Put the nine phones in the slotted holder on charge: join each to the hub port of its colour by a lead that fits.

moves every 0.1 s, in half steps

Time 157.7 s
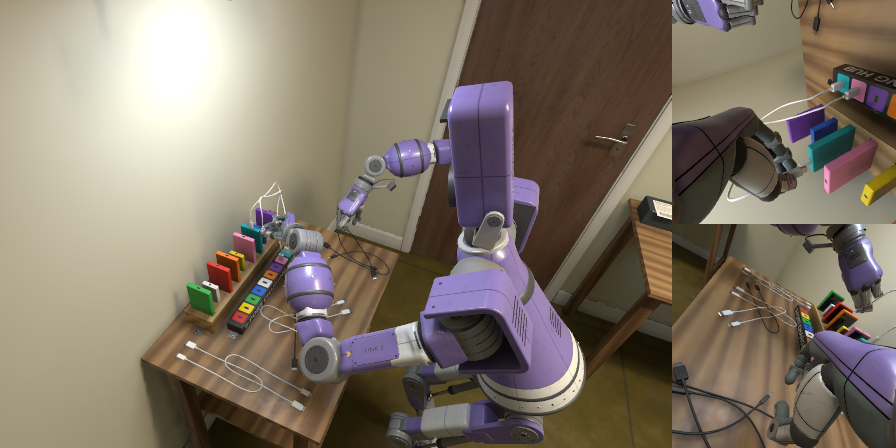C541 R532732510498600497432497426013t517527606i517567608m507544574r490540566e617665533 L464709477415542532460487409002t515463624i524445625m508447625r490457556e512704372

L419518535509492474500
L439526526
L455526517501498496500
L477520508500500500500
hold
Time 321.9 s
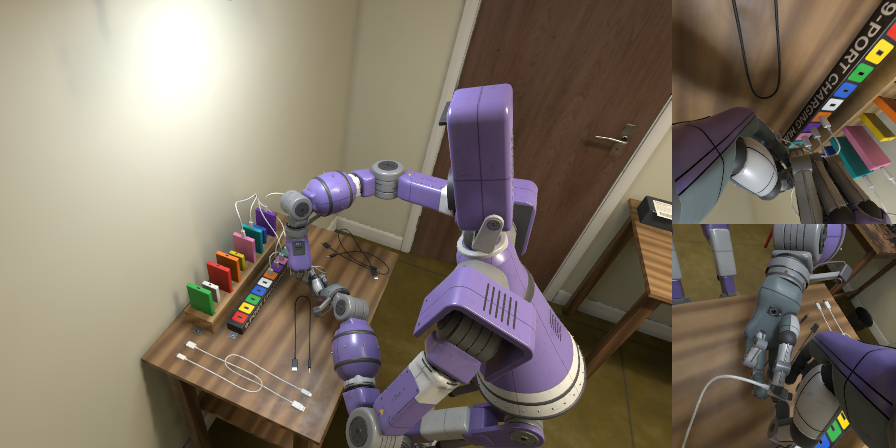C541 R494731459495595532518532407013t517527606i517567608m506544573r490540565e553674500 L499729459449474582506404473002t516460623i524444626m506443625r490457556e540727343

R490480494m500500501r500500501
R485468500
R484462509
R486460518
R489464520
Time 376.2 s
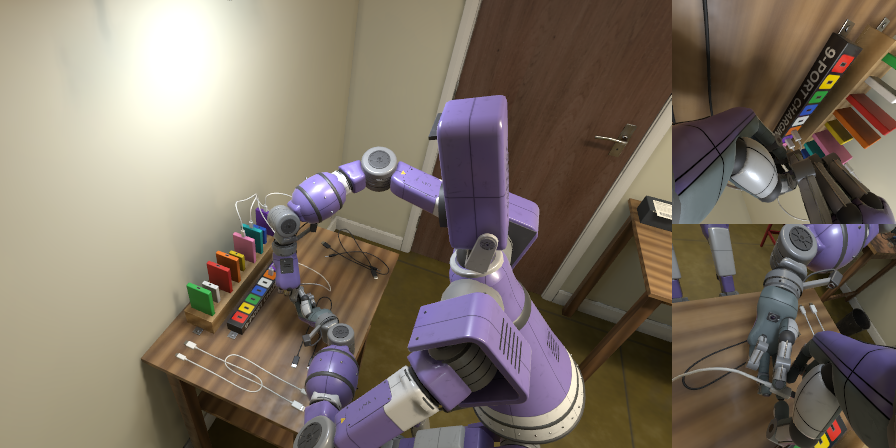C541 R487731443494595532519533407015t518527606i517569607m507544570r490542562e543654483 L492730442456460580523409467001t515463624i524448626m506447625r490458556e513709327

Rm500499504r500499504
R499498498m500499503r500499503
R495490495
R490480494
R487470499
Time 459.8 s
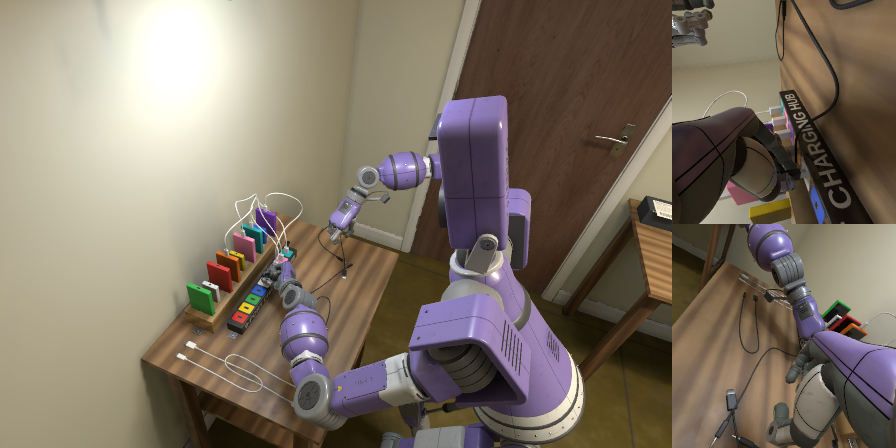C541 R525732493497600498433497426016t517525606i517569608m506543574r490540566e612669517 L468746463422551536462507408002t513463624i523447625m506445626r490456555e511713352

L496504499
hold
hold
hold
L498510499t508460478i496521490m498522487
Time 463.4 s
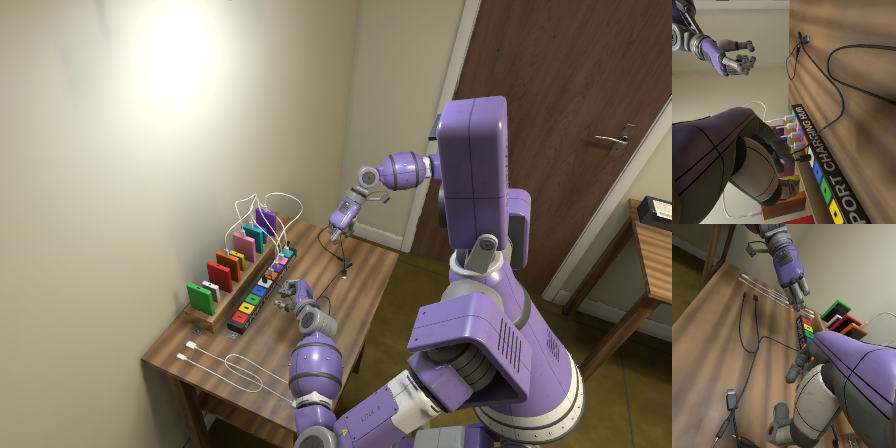C541 R525732493497600498433497426016t517525606i517569608m506543574r490540566e612669517 L482734435423553535462507408016t515469624i524438625m506438625r490460566e512706322

Le500498500
hold
R500502500500502500500t500503500i500497500 L501502502501500502500t500502500i500498500m500498500
R504506501500512500500t500505500i501495500 L504502501497504511500
R507510502500522500500i501495500 L510502499491508521500m500498500
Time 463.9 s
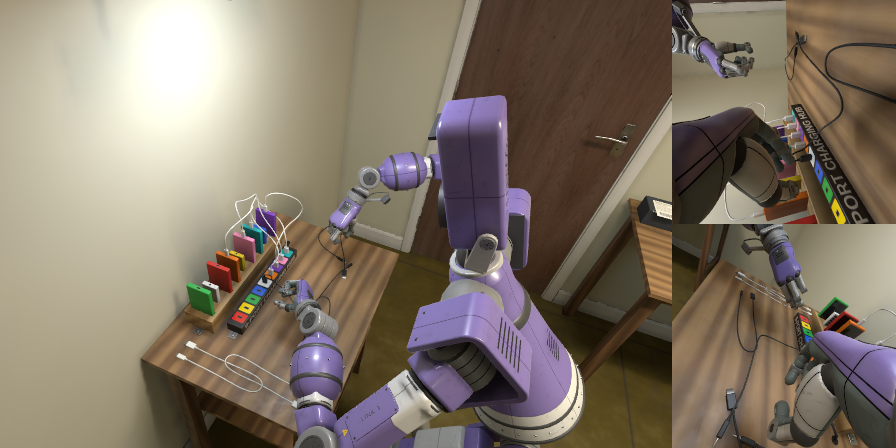C541 R525733494497600498429497430011t517528606i518565608m506543574r490540566e612669517 L482734435421550536461504408019t515470624i524436625m506436625r490460566e513706322

R511514501498534501500 L514502498486514533500
R513518503500544500500t500502500 L518504497484518540500
R516524504500552500500t500499500i500497499 L520504497482522547500
R516524506500556500500t501504498i501493497m500500498r500500498 L522504496481522549500
R518526503500558500500t500500499i500498499m500501500r499500500 L522504496480522553500
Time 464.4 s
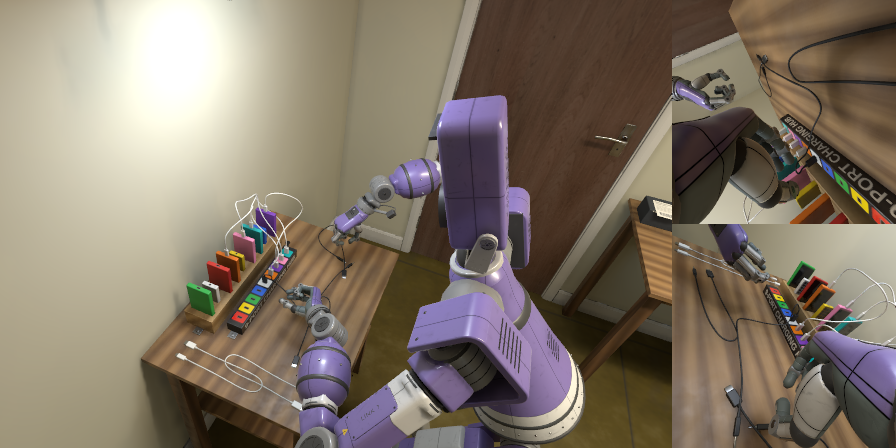C541 R529738495497600499406497465005t518532605i519559606m506543573r490540565e621667516 L487734434414524544450473418020t515471624i524436625m506436625r490460566e513705321

R518524503500560500500t500500501i499502501r500500501 L520506497480524553500
R518524503500560500500t500499501r500500501 L519504495480524553500
R518524503500560500500m500500501 L519504495479522552500
R518526503500560500500i500501500 L520504497480522553500
R516524506501560502500 L518504497480524553500
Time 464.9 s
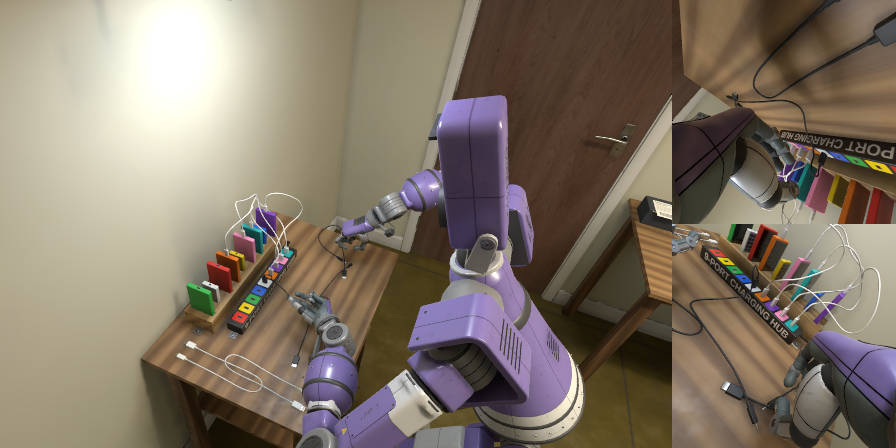C541 R533744495497600500401497516007t518531606i518563608m506544574r490540566e625668515 L492733434420493560457436436020t515471624i524436625m506436625r490460566e512704319

R514524506501562502500 L517502495478524554500
R514524504501560502500 L517502493480524553500
R514522504501556502500e474518503 L517502495480524553500e489482497
R514520504500550500500 L515502496479522552500
R510516506500540500500 L513500496480520547500
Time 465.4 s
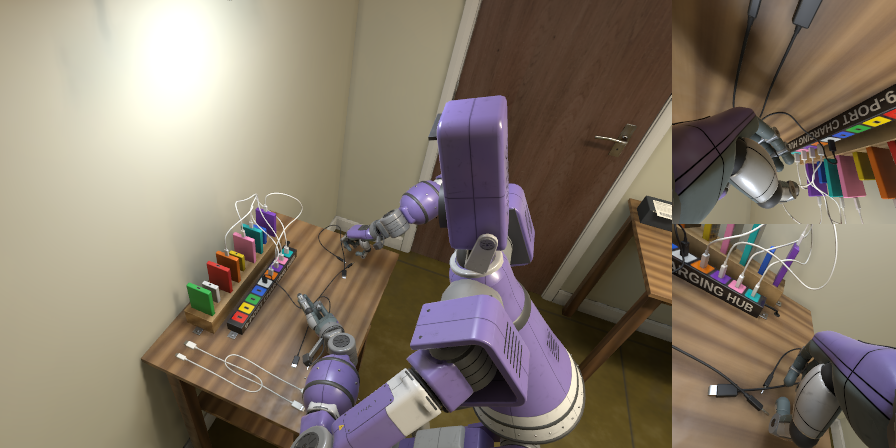C541 R537750497497600502420496560008t518531606i518563608m506544575r490540566e620672516 L497733433443474578483411457020t515471624i524436625m506436625r490460566e510700318

R509514502500530500500 L512500497483518542500
R504508499500518500500 L510500497487516537500
L508500498489512528500
R500500500 L506500498494508516500
L502500499
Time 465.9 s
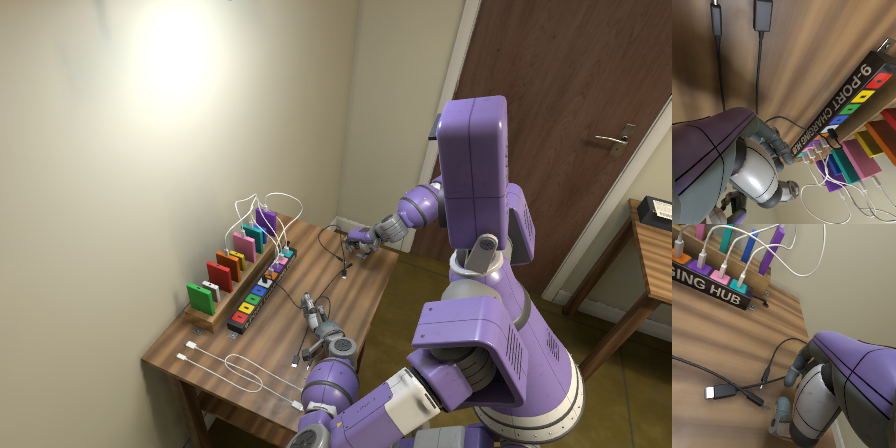C541 R538751497497600502427496569008t518531606i518563608m506544575r490540566e617675516 L500733433460469586502406467020t515471624i524436625m506436625r490460566e509698318

hold
hold
R496518495
R491536490
R490546488499498498500
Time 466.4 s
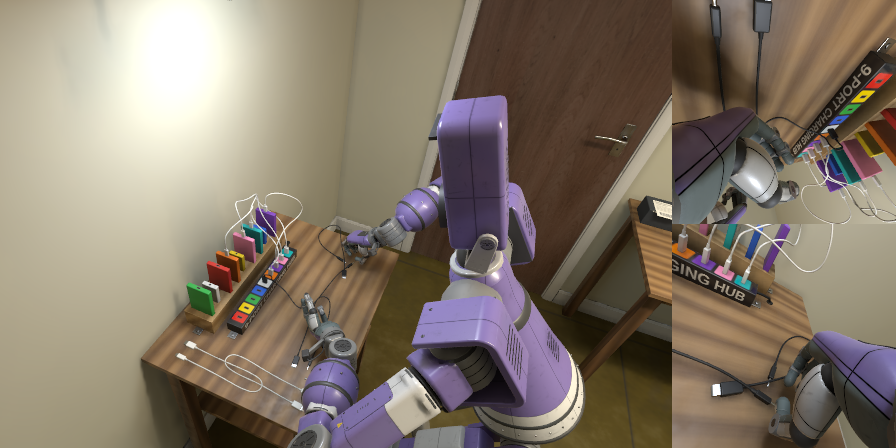C541 R537756495497600502427496568008t518531606i518563608m506544575r490540566e615677516 L500733433460469586501406467020t515471624i524436625m506436625r490460566e509698318

R493542490
R502530491
R509518489
R515510486
R516504483
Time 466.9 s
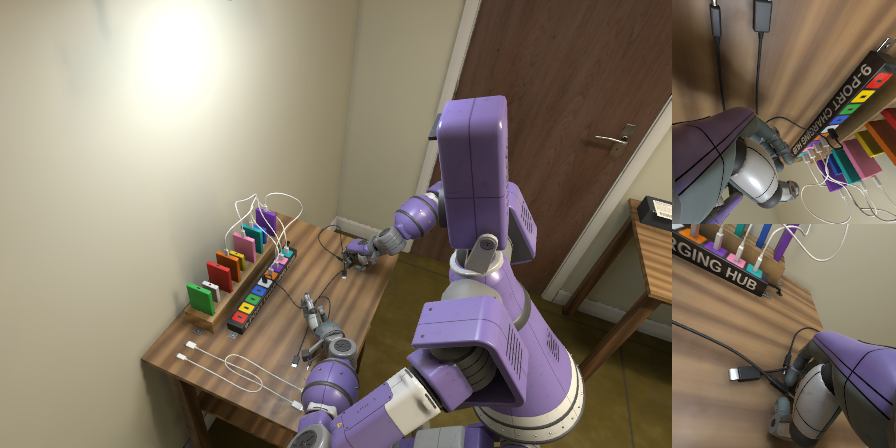C541 R538761492498600502427497568008t518531606i518563608m506544575r490540566e613681515 L500733433460469586501406467020t515471624i524436625m506436625r490460566e509698318

R513506486
R509510493
hold
R502504499
hold
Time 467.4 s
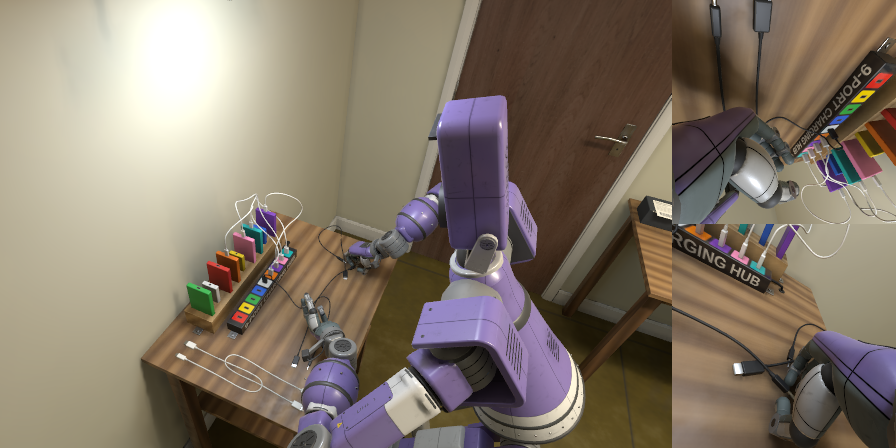C541 R540763491498600502427497568007t518531606i518563608m506544575r490540566e613682515 L500733433460469586501406467020t515471624i524436625m506436625r490460566e509698318

hold
hold
R500502500t500502500i500497500
R500504500t500504500i501495500
R500508500
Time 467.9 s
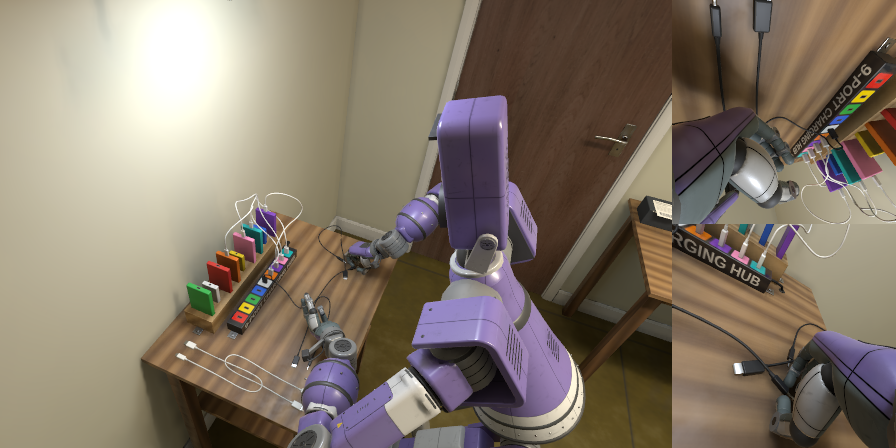C541 R540763491498600502427497568003t518534606i518560607m506544574r490540566e613682515 L500733433460469586501406467020t515471624i524436625m506436625r490460566e509698318

R500510500t500503501i501495501
Ri500496501
Ri500496501
Rt500499500i500499500
Rt501504497i501495497m500500497r500500498
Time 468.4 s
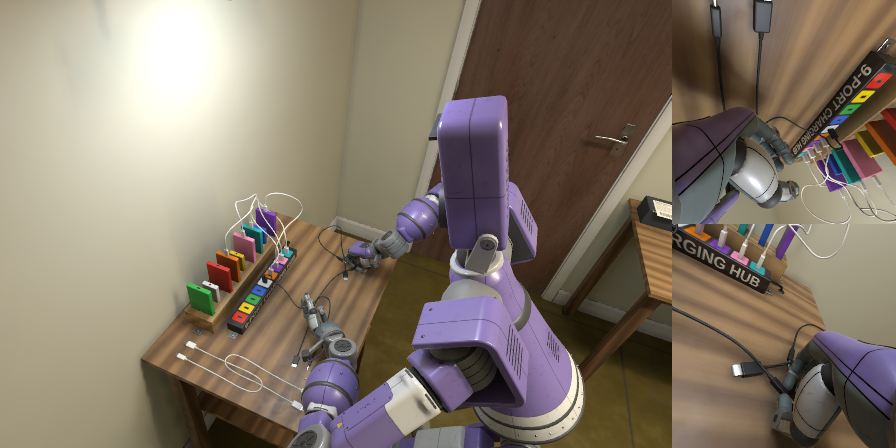C541 R539763491497600502427496568000t517535606i519557607m506544574r490540566e613682515 L500733433460469586501406467020t515471624i524436625m506436625r490460566e509698318

Rt501509495i501491495r500500497
R502510499t501510495i501491495m500500497r500500497
Rt502510496i502490496m500500497r500500497
R502510499m500500497r500500497
Rm500500497r500500497
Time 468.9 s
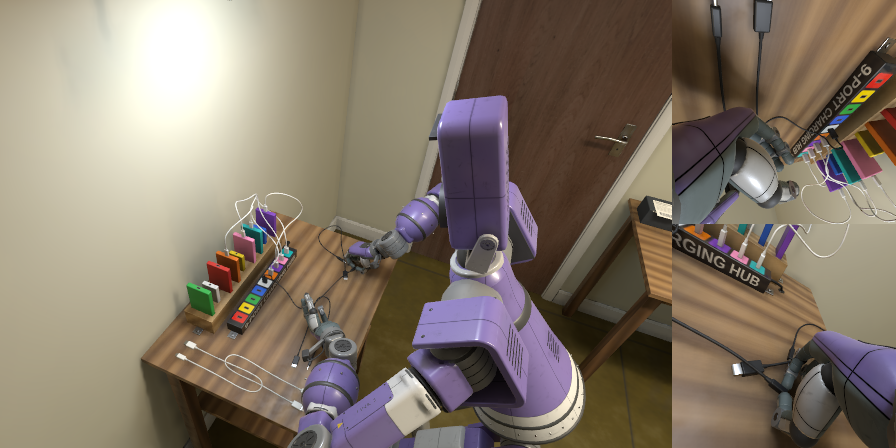C541 R540763491497600502427496568000t518536605i521555606m506544569r490540561e613682514 L500733433460469586501406467020t515471624i524436625m506436625r490460566e509698318

Rm500500497r500500497
hold
Rm500500497r500501497
hold
R501508498t501512494i500489494m500500497
R501496498t501513493i500488493m500501498r500501499
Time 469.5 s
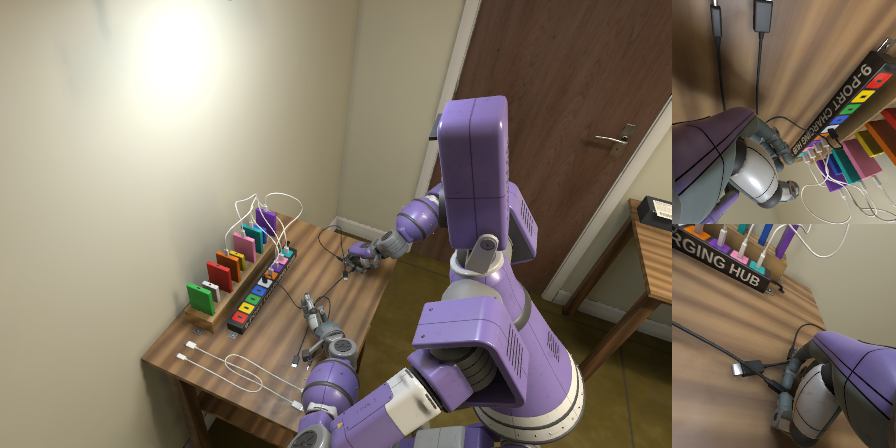C541 R540763491497600502427496568000t518536605i521555606m506544565r490541557e613682515 L500733433460469586501406467020t515471624i524436625m506436625r490460566e509698318

R501478498t502514493i501487493
R498460499500496500500m500501499r500502499
R493448496500490500500t503515492
R484434486500478500500
R475426478500466500500
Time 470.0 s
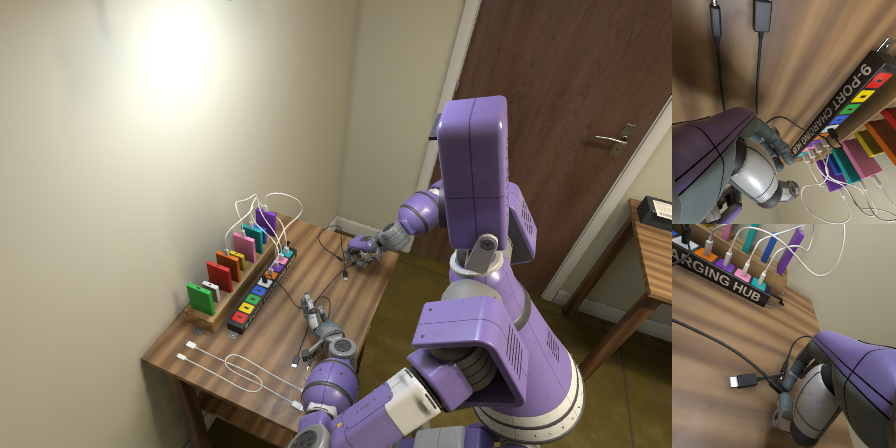C541 R538753490498600502422497562000t517537606i519555608m506545563r490543556e616677515 L500733433460469586501406467020t515471624i524436625m506436625r490460566e509698318

R466434468500452500500
R458454462500444500500
R453472457500440500500
R453484457500440500500
R453492457500438500500e466496503
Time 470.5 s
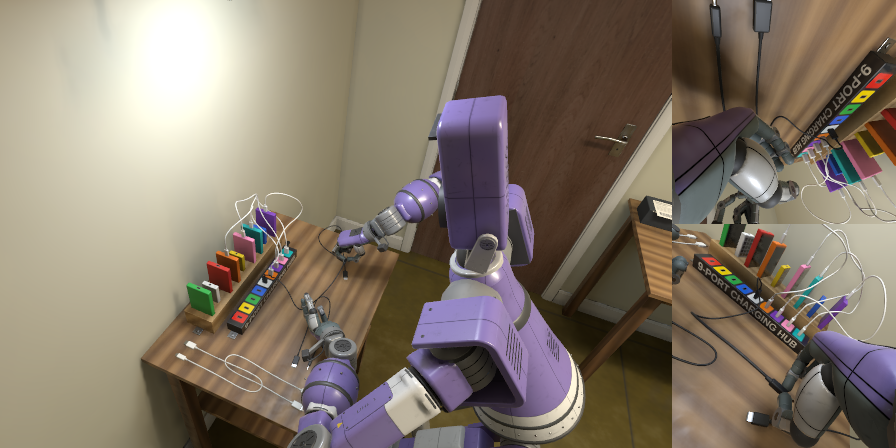C541 R528742480497600501402497519000t518537606i519555608m506545563r490543556e614674516 L500733433460469586501406467020t515471624i524436625m506436625r490460566e509698318

R453494457500438500500
R451492458500440500500
R452492455502440499500
R450490456503438497500
R452488455507438494500
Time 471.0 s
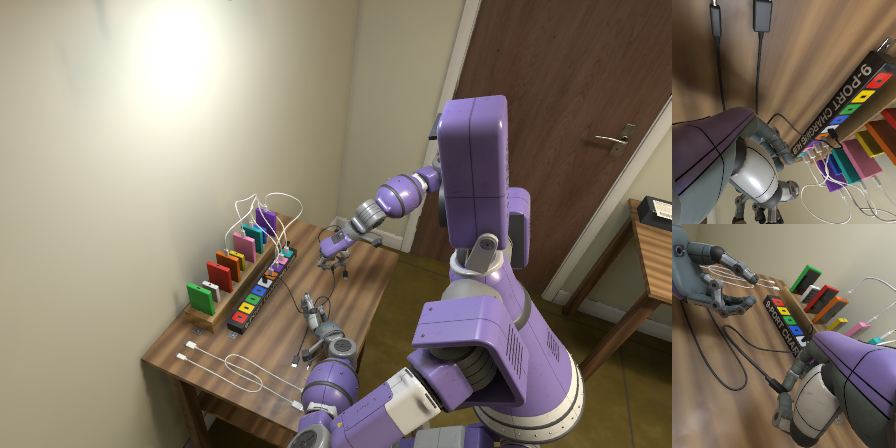C541 R516740469498600501406499467000t518537606i519555608m506545563r490543556e600674516 L500733433460469586501406467020t515471624i524436625m506436625r490460566e509698318

R453488457509440493500
R454488455510440493500e410486484
R454488455514440492500
R454486455516440489500
R457486456516442489500
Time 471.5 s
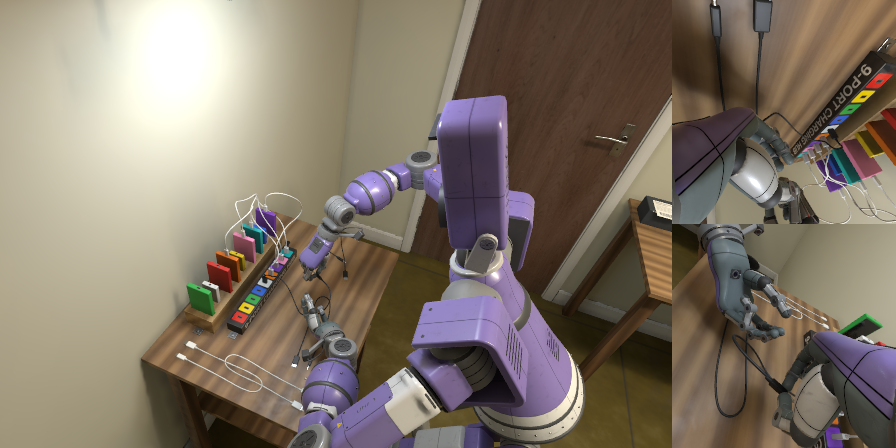C541 R504737458503599512436511424000t518537606i519555608m506545563r490543556e577671511 L500733433460469586501406467020t515471624i524436625m506436625r490460566e509698318

R457486456516444489500
R457486456516444491500
R457486456516444491500
R459488458516446491500e418486436
R462490461514450492500e425486434
